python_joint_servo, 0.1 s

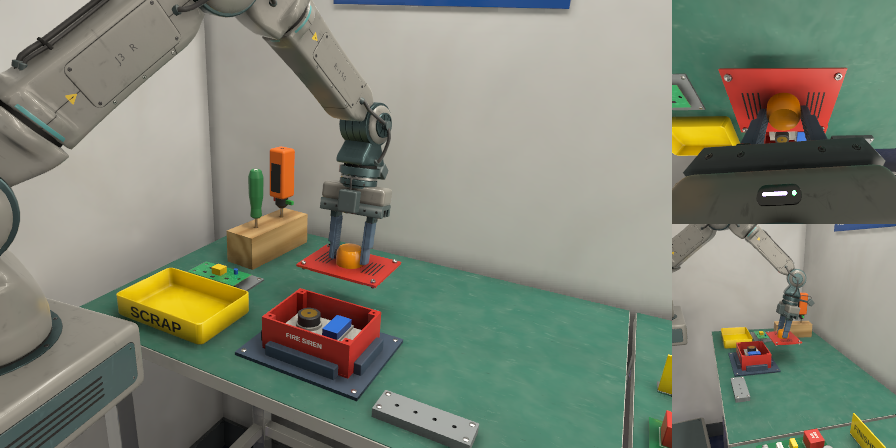R joints 32 45 7 87 -12 59 -18, 527 -266 112, -21 1 -98, -2 -100 0, 46. Torso joints 548. Base. Camera -272 -551 486, 87 34 -35, 38 -93 4
arm.servo_j([0.561, 0.792, 0.123, 1.527, -0.207, 1.030, -0.316])
arm.gripper.move(0.046)
torso.move(0.548)
base.move(0.000, 0.000, 0.000)

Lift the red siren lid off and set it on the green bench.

arm.servo_j([0.533, 0.880, 0.120, 1.424, -0.207, 1.041, -0.300])
arm.gripper.move(0.036)
